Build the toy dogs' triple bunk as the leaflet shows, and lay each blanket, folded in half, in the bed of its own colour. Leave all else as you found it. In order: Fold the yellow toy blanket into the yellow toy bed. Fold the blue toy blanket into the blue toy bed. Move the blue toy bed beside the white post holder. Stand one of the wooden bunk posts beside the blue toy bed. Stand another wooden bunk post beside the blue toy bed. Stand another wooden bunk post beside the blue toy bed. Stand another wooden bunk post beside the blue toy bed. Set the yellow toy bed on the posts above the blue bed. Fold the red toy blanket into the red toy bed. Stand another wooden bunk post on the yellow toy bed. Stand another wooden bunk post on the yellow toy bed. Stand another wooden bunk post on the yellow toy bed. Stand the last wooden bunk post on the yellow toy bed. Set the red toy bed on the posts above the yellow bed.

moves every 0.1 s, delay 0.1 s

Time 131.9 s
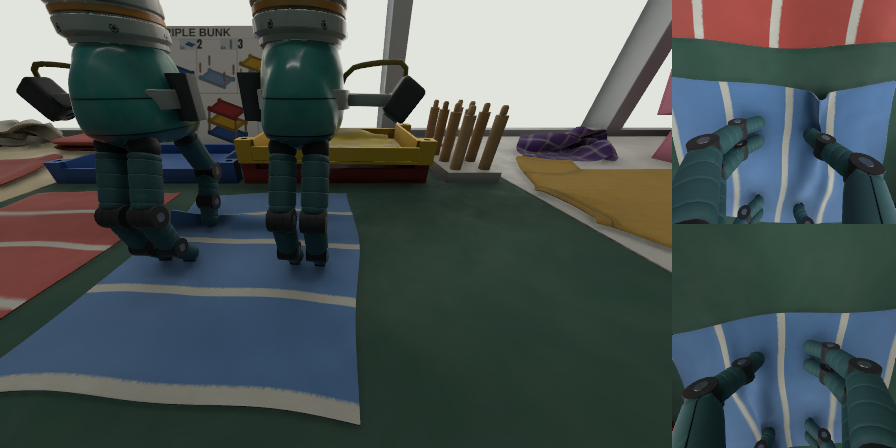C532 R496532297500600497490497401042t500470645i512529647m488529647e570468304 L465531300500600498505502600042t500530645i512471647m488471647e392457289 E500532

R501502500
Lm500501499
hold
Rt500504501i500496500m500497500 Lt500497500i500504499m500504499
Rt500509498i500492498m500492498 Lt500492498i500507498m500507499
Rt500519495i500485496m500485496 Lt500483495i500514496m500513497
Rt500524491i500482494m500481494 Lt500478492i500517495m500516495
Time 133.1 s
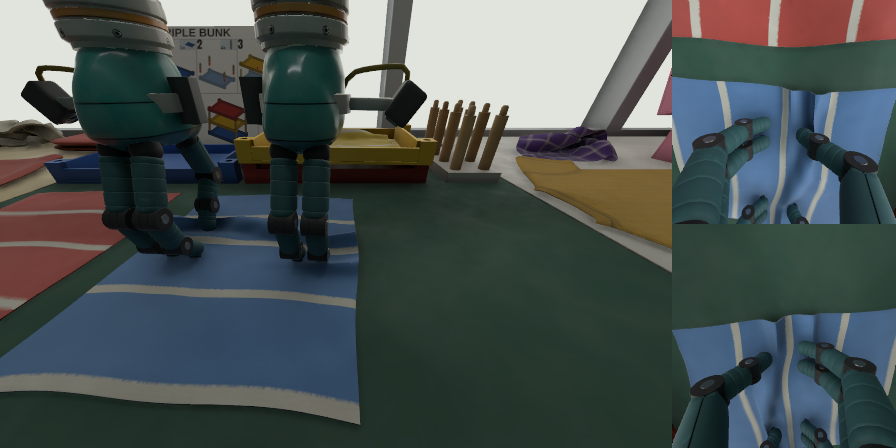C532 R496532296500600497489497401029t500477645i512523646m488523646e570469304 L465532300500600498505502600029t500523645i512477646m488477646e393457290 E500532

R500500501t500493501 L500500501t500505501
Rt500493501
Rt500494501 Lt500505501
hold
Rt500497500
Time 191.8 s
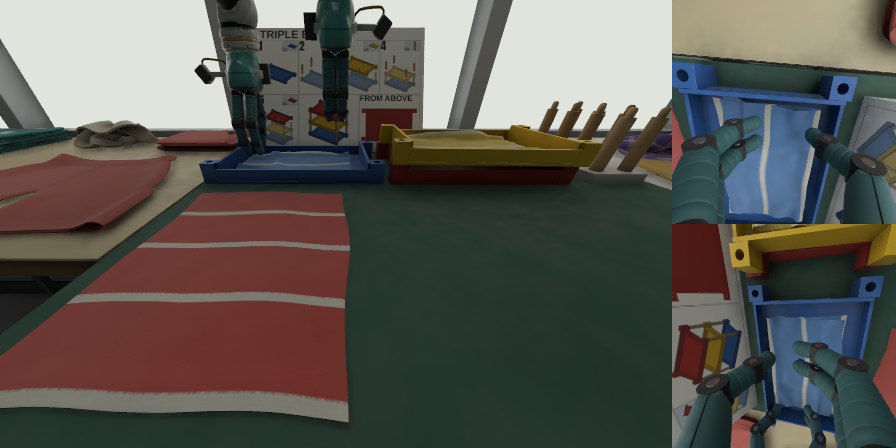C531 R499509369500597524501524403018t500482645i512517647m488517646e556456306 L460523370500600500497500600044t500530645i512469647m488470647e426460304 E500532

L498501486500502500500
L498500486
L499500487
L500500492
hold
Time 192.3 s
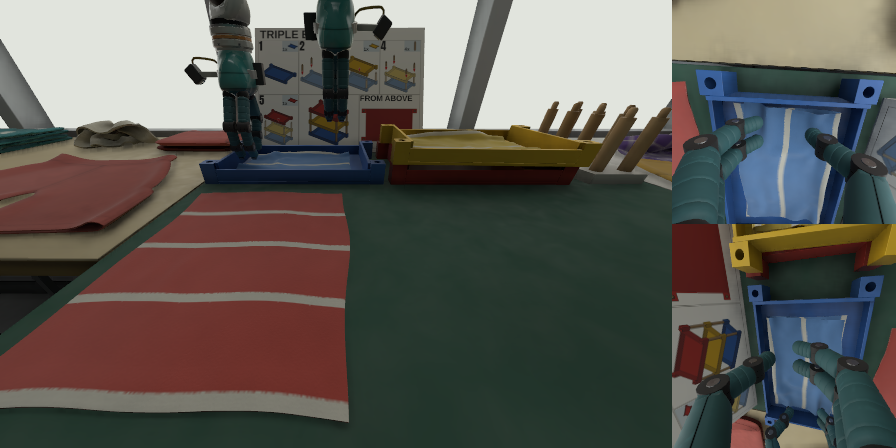C531 R499509369500597524501524403018t500482645i512517647m488517646e556456306 L459524363500600500499500600045t500532645i512469647m488469647e417458302 E500532

hold
R501500500499495499500t500496500i500504500m500504500 L499496501500506500500t500496500i500504500m500504500
R503500500498490498500 L498492501500511500500i500505500m500505500
R504500500498488498500i500503500 L498489501500513500500t500495500i500505500m500505500
R505500500498487498500 L497489501500513500500t500496500i500505500m500505500
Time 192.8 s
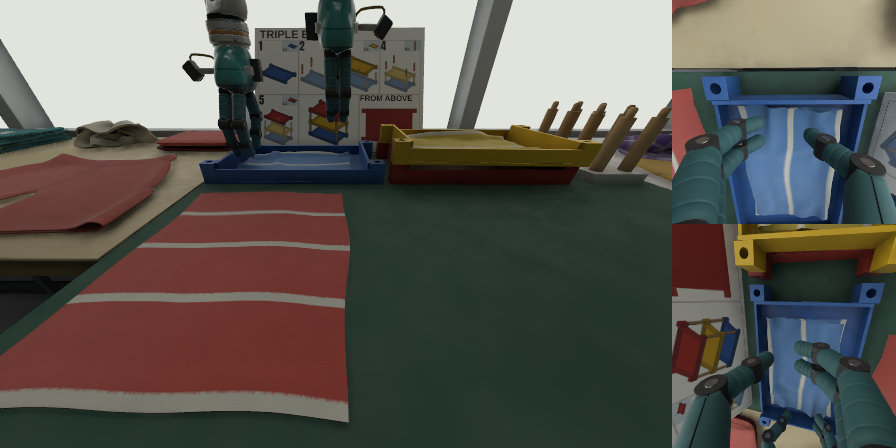C531 R500509369500597523508523403023t500479645i512520647m488519646e556456306 L459522363500600500508500600040t500529645i512472647m488472647e416457301 E500532

R505500500498486497500 L497490501500514500500t500499500i500501500m500501500
R505500500498485497500 L497491501500515500500t500493498i500506498m500506498
R505500500497484497500 L497491502500516500500t500498500i500502500m500502500
R505500500497484497500 L497493502499516500500t500495499i500505499m500505499
R505500500498484497500 L497496501499517500500t500502501i500499501m500499501
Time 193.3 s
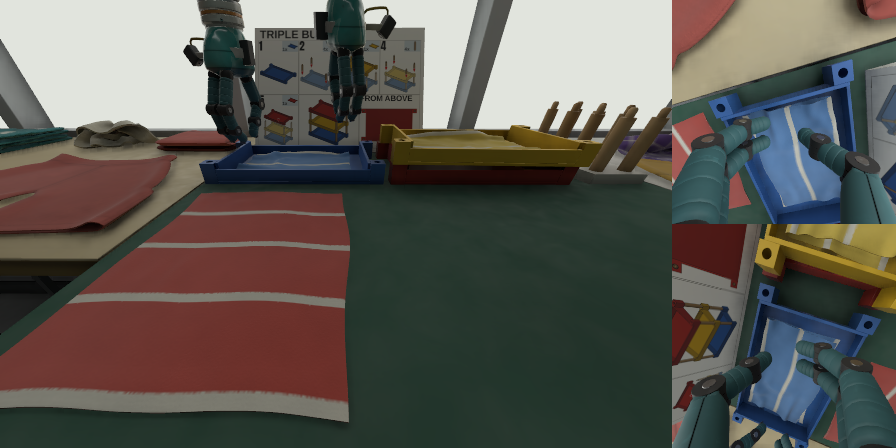C531 R503509369499598518536517408026t500478645i512521647m488521646e557455306 L457516364500600501535499594028t500523644i512478646m488478646e416455301 E500532

R506500500498483497500 L497498502500517500500t500501501
R507500501497483498500 L496499502501517500500
R506501501497483498500 L497500502500518500500
R506501500498482498500 L497500502500518500500
R506501500498482499500 L497500502500518500500
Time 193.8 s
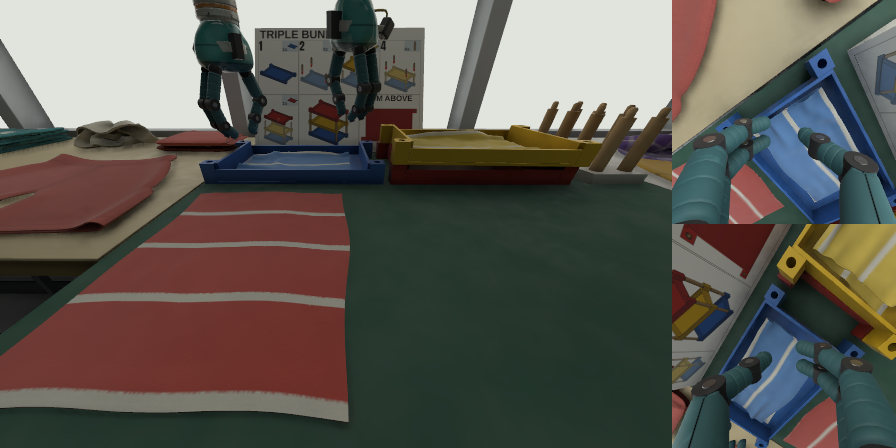C531 R506509369499599513564511424026t500478645i512521647m488521646e557455306 L455515365500600500564500577029t500524645i512477647m488477647e415455301 E500532

R506501500497482499500 L496501503500518500500
R506501500497482498500 L497501503500518500500
R506502500498483499500 L497501502500517500500
R506502500498483499500 L496501502500517500500
R506502500498483499500 L496502503500517500500
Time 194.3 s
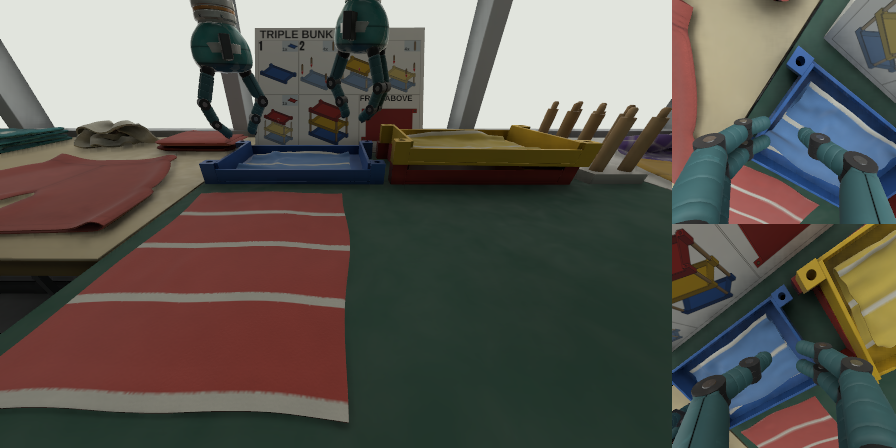C531 R509510369498600508586506450026t500478645i512521647m488521646e557456306 L454515366500600500586500551030t500524645i512477647m488477647e416456301 E500532

R506501500498483499500 L497502503500516500500
R506502500498484498500 L497502503500516500500
R505502501498485498500 L497502503500515500500
R504501501498486499500 L497502503500514500500
R505501500498486499500 L497502503500514500500
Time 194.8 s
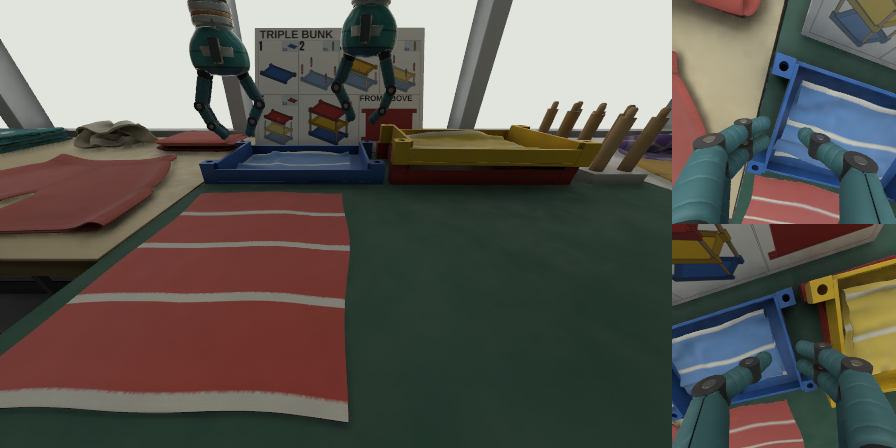C531 R512511369499600503598502479026t500478645i512521647m488521646e556456306 L452516367500600500598500522030t500524645i512477647m488477647e416457301 E500532

R505502500498487499500 L497503502500513500500
R504502500498489499500 L498503502500511500500
R502501500499493499500 L498501502500507500500
R501500500500498500500
L500500500
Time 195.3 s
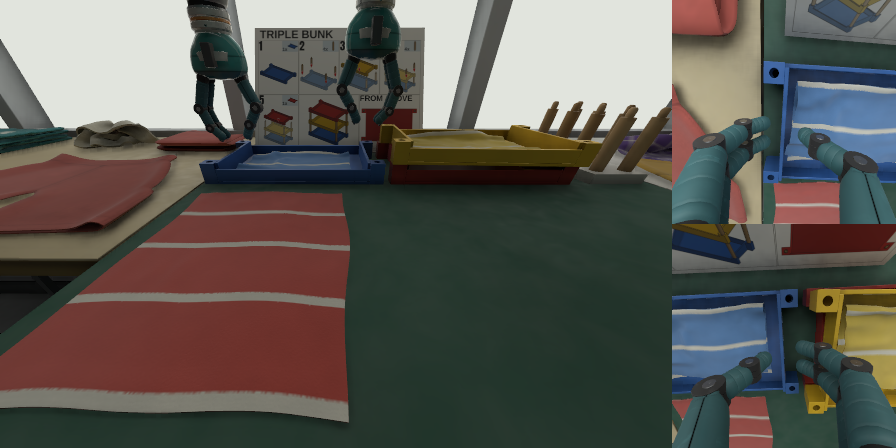C531 R514511369500600500600500500026t500478645i512521647m488521646e554457306 L450518369500600500600500500030t500524645i512477647m488477647e417458302 E500532

hold
R499501500 Lt500497500i500503500m500503500
R498507500t500503499i500497499m500497499 L500504500t500495499i500504499m500504499
R497514500t500499500i500499500m500500501 L501508500t500498500i500503500m500502500
R497518500t500503499i500497499m500497499 L501511500t500494498i500505499m500505499
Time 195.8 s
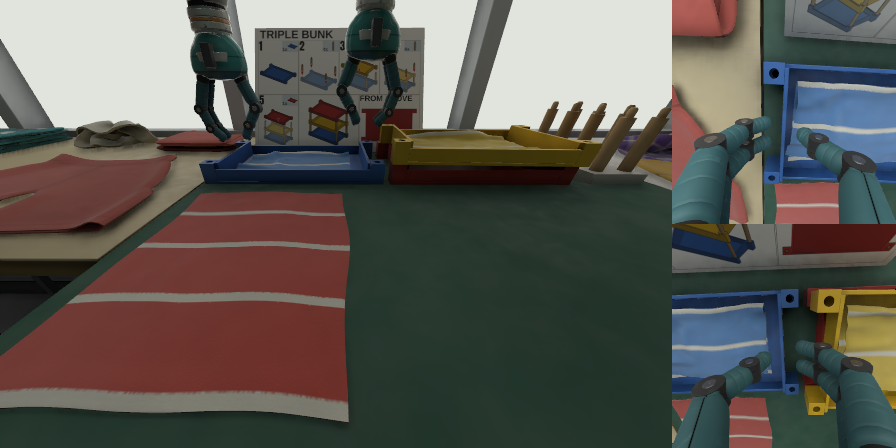C531 R514513369500600500600500500025t500478645i512520646m488521646e555457306 L450518369500600500600500500025t500522645i512479647m488479646e417458302 E500532

R498519500t500507499i500495499m500495499 L500511500t500501500i500500501m500500501
R499521500t500509498i500493498m500493498 L500512500i500499500m500499500
R500521500t500498501i500502501m500502501 L500511500
R500519500 L500510500t500501501i500499500m500499500
R500516500 L500509500
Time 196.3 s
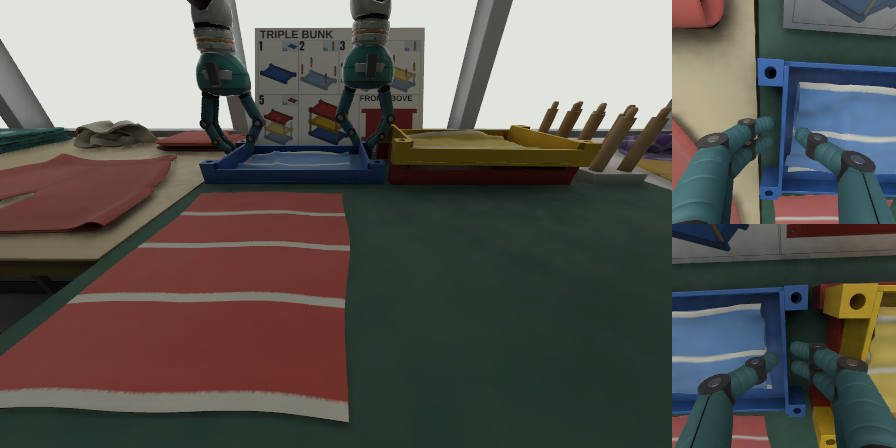C531 R513523369500600500600500500013t500485644i512515645m488515645e554463306 L451524369500600500600500500023t500521645i512480646m488480646e417461302 E500532

R500509500 L500506499
hold
hold
hold
Rt500504500i500495500m500495500 Lt500495500i500505500m500505500
hold
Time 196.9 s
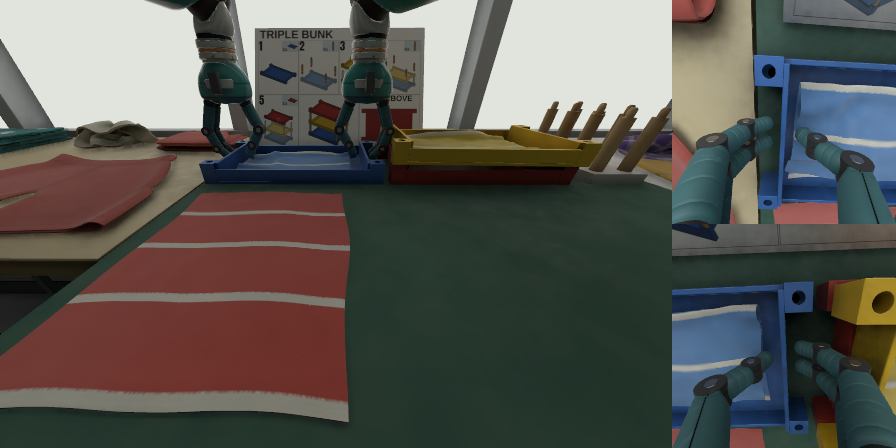C531 R513528369500600500600500500023t500479645i512519647m488520647e553465306 L451527369500600500600500500024t500521646i512480647m488480647e417462302 E500532

Rt500504500i500495500m500495500 Lt500495500i500505500m500505500
Rt500504500i500495500m500495500 Lt500495500i500505500m500505500
Rt500504500i500495500m500495500 Lt500495500i500505500m500505500
Rt500504500i500495500m500494500 Lt500495500i500505500m500505500
Rt500504500i500495500m500494500 Lt500495500i500505500m500505500
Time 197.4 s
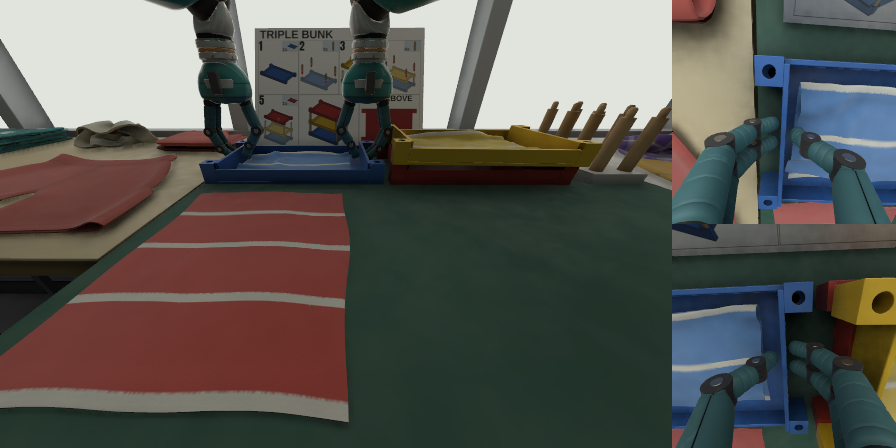C531 R513528369500600500600500500010t500485645i512512647m488513647e553465306 L451527369500600500600500500009t500514646i512487647m488487647e417462302 E500532

Rt500504500i500495500m500494500 Lt500495500i500505500m500505500
Rt500504501i500497500m500499500 Lt500495500i500501500m500501500
Rt500501500m500498499 Lt500493496i500506497m500506497
Rt500507496i500493496m500492496 Lt500486492i500512494m500512494
Rt500515491i500487493m500486493 Lt500480488i500517491m500517491
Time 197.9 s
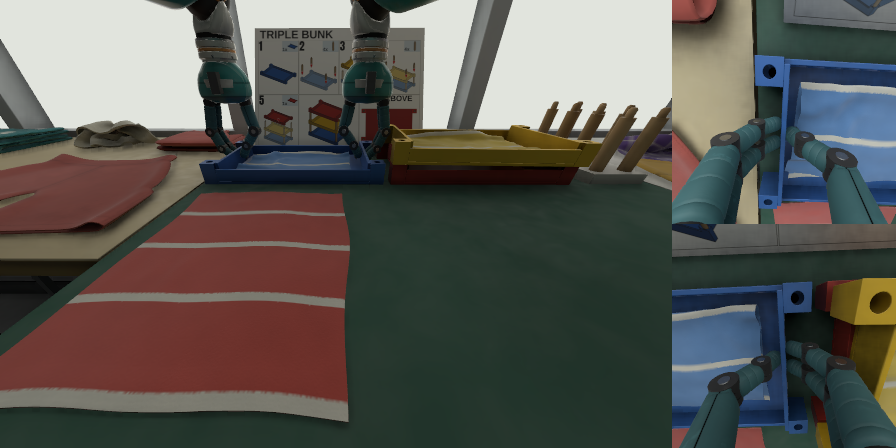C531 R513528369500600500600500500003t500489646i512509648m488509647e553465306 L451527369500600500600500500001t500509646i512490647m488490647e417462302 E500532

Rt500520489i500483491m500482491 Lt500481489i500516492m500516492
Rt500519490m500483492 Li500516493
Ri500484493 Lm500516493
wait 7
R500487500 L501487500
R500474500 L501474500e499483500
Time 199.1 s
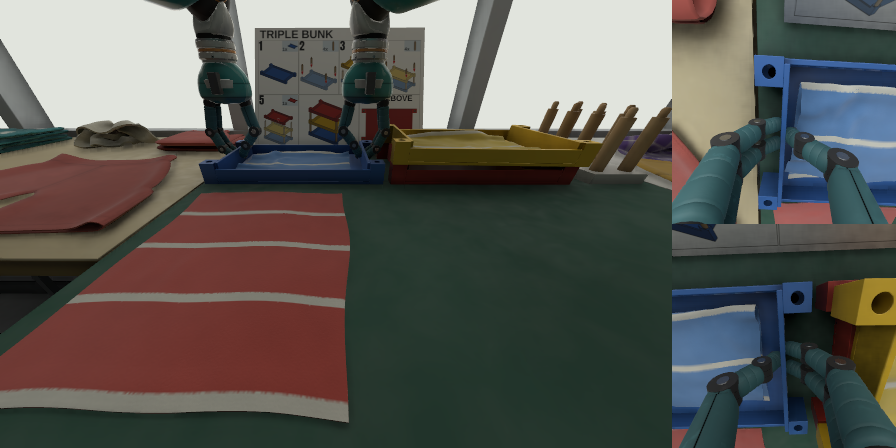C531 R513527369500600500600500500000t500491645i512507646m488507646e553465306 L451527368500600500600500500000t500508645i512491646m488491646e417462302 E500532

R499467498 L500467498
R499467494 L500467495
R499467489 L501467489
R500472482 L501472482
R501479475 L502480474
